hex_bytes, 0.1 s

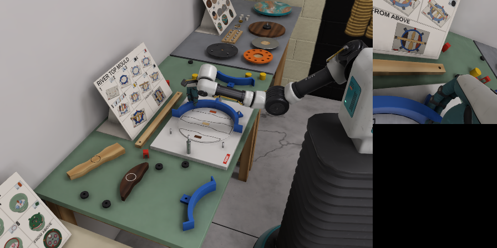R 27 912 1342, 0 100 -3, -43 3 90, 10, tips 15 33 124, 23 59 125, 7 58 124, -10 43 56, -22 42 51. Base. Camera 970, 0 61 79, 100 1 0

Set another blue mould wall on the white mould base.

8027E87F8800800800FFF800800800800800800800800800800800800800800800800800800
